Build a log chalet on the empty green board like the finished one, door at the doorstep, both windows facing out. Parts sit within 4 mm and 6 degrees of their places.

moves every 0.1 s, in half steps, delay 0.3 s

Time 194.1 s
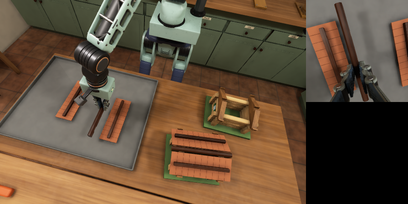C560 R459642328488599503404488523013e512528385

R589418503502468501500
R608442505503464499500
R621468503503462499500
R626486503501460498500
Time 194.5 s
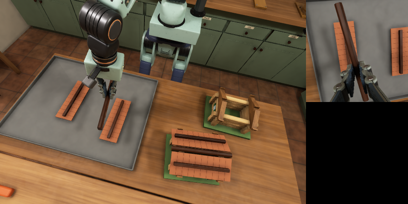C560 R471619328487599500401487505013e521516396

R628496502501458498500
R628498504501456498500
R628500504501456498500
R630500505500454500500
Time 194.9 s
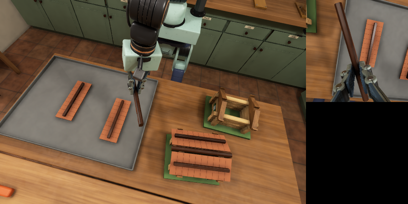C560 R498612329488599497404487476013e530507406

R630500505500454500500
R628500504501456498500
R628500504501456498500
R628500504501456498500
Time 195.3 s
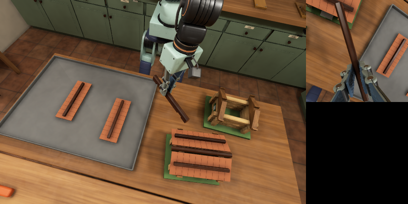C560 R525612329489599493417487445013e537504412

R630500505501458498500
R630500505501460498500
R628502504500464500500
R625506505500468500500
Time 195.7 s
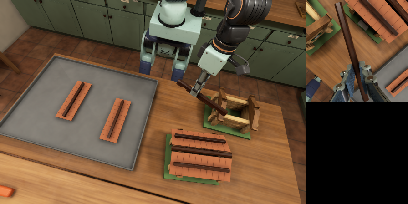C560 R553612330492599491439488421013e542503414

R617512504499472497500
R604518503499476497500e540518481
R584526501499482497500
R566534503500486500500
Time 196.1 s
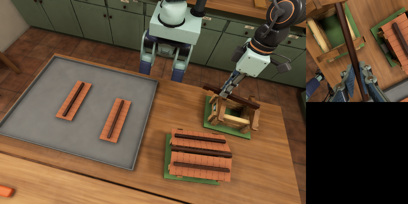C560 R581613331494599489462488408013e549506411

R539538500
R517538500
R504526500499500497500
R500514500
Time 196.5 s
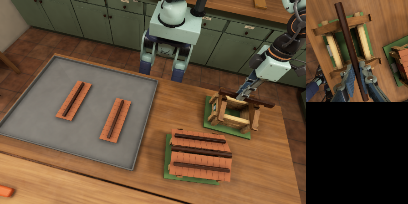C560 R597619331496599489474488404013e557510406

hold
hold
hold
R499504502493500501500
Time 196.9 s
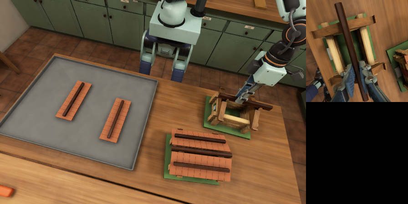C560 R599624331497599488474488404013e559512404

R501506503486500503500
R501508503488500504500
R501508503
R500510500
R500510500
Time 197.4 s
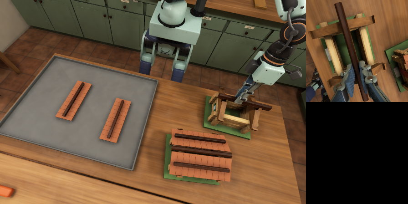C560 R599625331496599483474483405013e560511406

R500510500
R500510500
R499508502
hold
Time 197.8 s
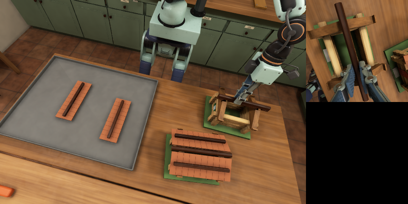C560 R599627331495598481474481405013e561511406

R500500500510500497500
R500502496519500495500
R499504493523500492500
R498506495520500493500
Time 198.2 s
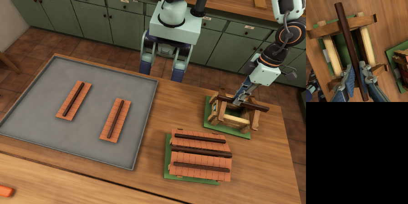C560 R599629332495598481474481405013e561512406

R499508497512500496500
R501512498
hold
hold
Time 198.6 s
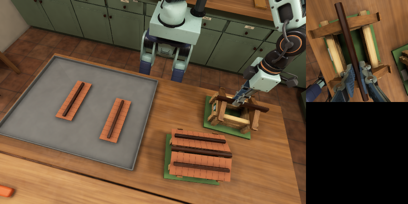C560 R598629331499600496474496404013e559516398

hold
R500502500
R500498500500500500500
R498496499
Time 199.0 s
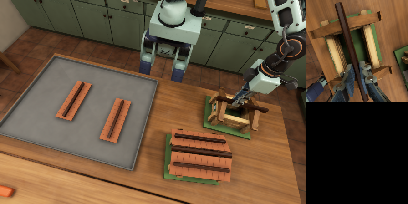C560 R599630330499600498474498403013e559517397

hold
hold
R499502502
R499504502
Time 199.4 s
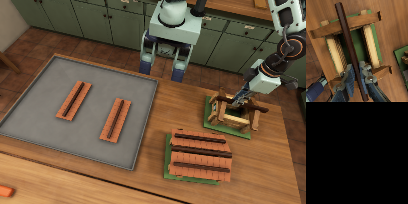C560 R598630330499600498474498403013e559517397

R500506500
R500508500502500501500
hold
hold
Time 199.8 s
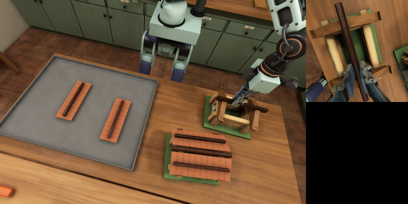C560 R598630330500600497474497404013e558516397

R500502500
R500498500500500500500
R503496499
R504496500
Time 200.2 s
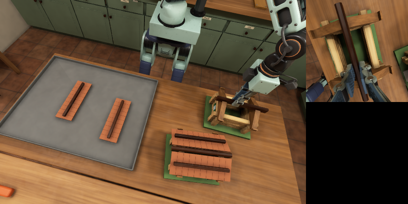C560 R598630330500600498474498403013e558517397

R504500500
hold
R500504500
R500506500
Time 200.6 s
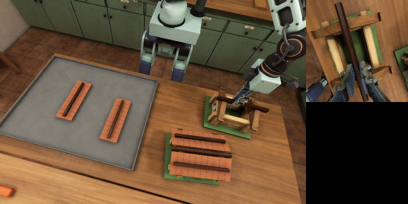C560 R599629330500600498474498403013e558517397

R500506500
R500508500
hold
hold
R500502500
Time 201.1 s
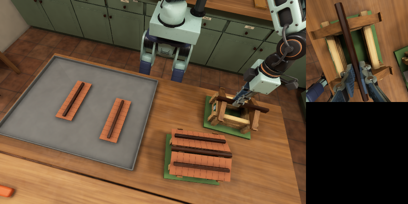C560 R599630330500600498474498403013e558517397

R500498500
R496496500
R493496501
R495500502
hold
R500504500
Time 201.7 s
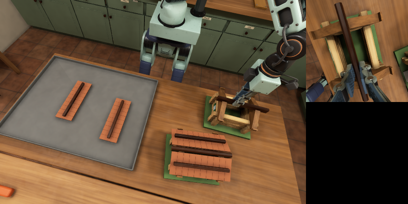C560 R599630330500600498474498403013e558517397

R500506500
R500506500
R500508500
hold
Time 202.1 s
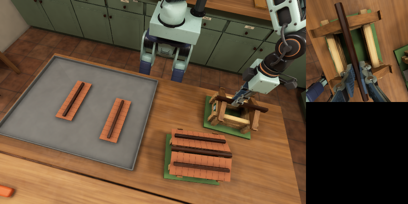C560 R598630331500600498474498403013e558516397

hold
R500502500
R500498500
R502496501
R503496499
R503500499
hold
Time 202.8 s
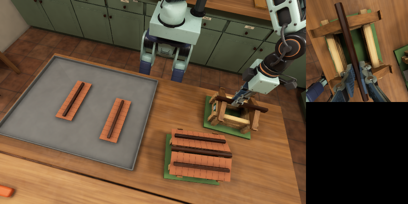C560 R598630330500600498474498403013e558516397

R500504500
R500506500
R500506500
R500504500
